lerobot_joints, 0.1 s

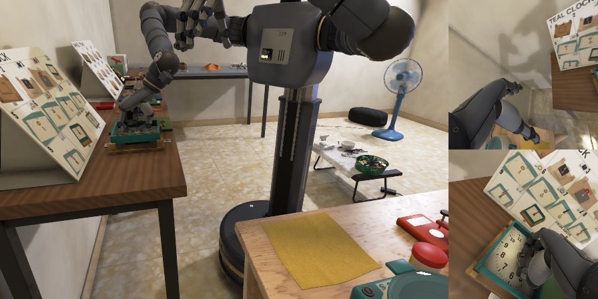R joints 100 28 -120 99 -124 72 -71, 593 -148 895, 0 0 -100, 90 -45 0, 4, tips 16 33 107, 19 59 109, 7 45 69, -10 41 63, -22 41 56. L joints 86 33 -54 98 58 -103 50, 590 155 1153, 0 0 -100, -100 0 0, 96, tips 15 12 123, 21 -106 124, 4 -106 125, -13 -107 122, -28 -104 102. Torso joints 680. Base. Camera 946 544 1166, -67 -63 -40, -69 72 2
{"right_j1.pos": 100.1, "right_j2.pos": 28.2, "right_j3.pos": -119.6, "right_j4.pos": 99.1, "right_j5.pos": -123.9, "right_j6.pos": 71.9, "right_j7.pos": -71.0, "right_grip.pos": 4, "right_thumb_x.pos": 16.2, "right_thumb_y.pos": 33.0, "right_thumb_z.pos": 107.5, "right_index_x.pos": 19.1, "right_index_y.pos": 58.8, "right_index_z.pos": 109.1, "right_middle_x.pos": 6.6, "right_middle_y.pos": 44.8, "right_middle_z.pos": 69.5, "right_ring_x.pos": -9.9, "right_ring_y.pos": 41.5, "right_ring_z.pos": 62.8, "right_little_x.pos": -22.2, "right_little_y.pos": 40.7, "right_little_z.pos": 56.3, "left_j1.pos": 86.3, "left_j2.pos": 33.1, "left_j3.pos": -53.9, "left_j4.pos": 97.6, "left_j5.pos": 57.7, "left_j6.pos": -103.3, "left_j7.pos": 49.7, "left_grip.pos": 100, "left_thumb_x.pos": 15.0, "left_thumb_y.pos": 12.0, "left_thumb_z.pos": 123.1, "left_index_x.pos": 21.1, "left_index_y.pos": -105.6, "left_index_z.pos": 124.2, "left_middle_x.pos": 4.0, "left_middle_y.pos": -106.2, "left_middle_z.pos": 125.3, "left_ring_x.pos": -12.6, "left_ring_y.pos": -106.9, "left_ring_z.pos": 121.5, "left_little_x.pos": -28.2, "left_little_y.pos": -104.4, "left_little_z.pos": 102.2, "t1.pos": 679.5, "forward.pos": 0.0, "left.pos": 0.0, "turn_left.pos": 0.0}

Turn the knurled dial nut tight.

{"right_j1.pos": 99.9, "right_j2.pos": 28.0, "right_j3.pos": -119.6, "right_j4.pos": 98.9, "right_j5.pos": -123.8, "right_j6.pos": 71.8, "right_j7.pos": -71.0, "right_grip.pos": 4, "right_thumb_x.pos": 18.6, "right_thumb_y.pos": 32.5, "right_thumb_z.pos": 106.4, "right_index_x.pos": 18.1, "right_index_y.pos": 61.3, "right_index_z.pos": 108.6, "right_middle_x.pos": 6.6, "right_middle_y.pos": 44.8, "right_middle_z.pos": 69.6, "right_ring_x.pos": -9.9, "right_ring_y.pos": 41.5, "right_ring_z.pos": 62.9, "right_little_x.pos": -21.8, "right_little_y.pos": 40.8, "right_little_z.pos": 55.8, "left_j1.pos": 86.3, "left_j2.pos": 33.1, "left_j3.pos": -53.9, "left_j4.pos": 97.5, "left_j5.pos": 57.7, "left_j6.pos": -103.2, "left_j7.pos": 49.7, "left_grip.pos": 100, "left_thumb_x.pos": 15.0, "left_thumb_y.pos": 12.0, "left_thumb_z.pos": 123.1, "left_index_x.pos": 21.1, "left_index_y.pos": -105.6, "left_index_z.pos": 124.2, "left_middle_x.pos": 4.0, "left_middle_y.pos": -106.2, "left_middle_z.pos": 125.3, "left_ring_x.pos": -12.6, "left_ring_y.pos": -106.9, "left_ring_z.pos": 121.5, "left_little_x.pos": -28.2, "left_little_y.pos": -104.3, "left_little_z.pos": 102.2, "t1.pos": 679.4, "forward.pos": 0.0, "left.pos": 0.0, "turn_left.pos": 0.0}
